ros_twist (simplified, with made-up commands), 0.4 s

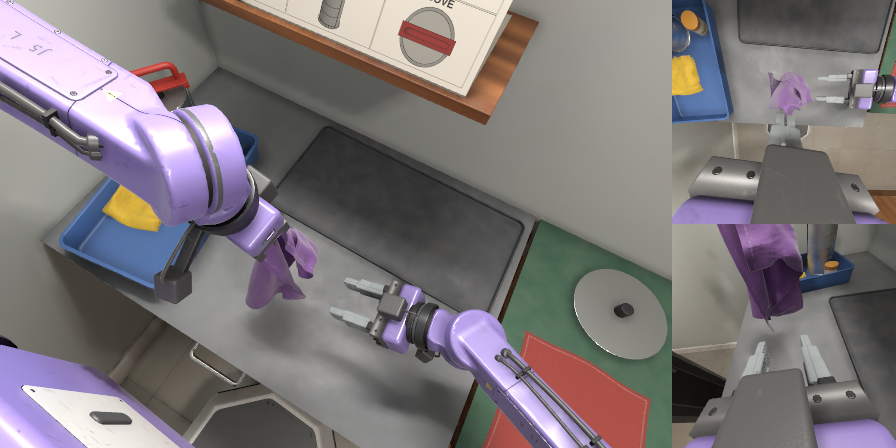R 398 -14 149, -11 90 -43, 99 12 0, 46. L 351 97 348, 21 -1 -98, -8 -100 -1, 2. Base. Camera 219 -79 798, 40 22 -89, 55 -84 4

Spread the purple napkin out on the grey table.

right_twist: {linear: {x: -0.037, y: 0.066, z: -0.016}, angular: {x: 0.15, y: 0.02, z: 0.11}}
right_gripper: {position: 0.046}
left_twist: {linear: {x: 0.000, y: 0.000, z: 0.000}, angular: {x: 0.00, y: 0.00, z: 0.00}}
left_gripper: {position: 0.000}
cmd_vel: {linear: {x: 0.000, y: 0.000}, angular: {z: 0.000}}
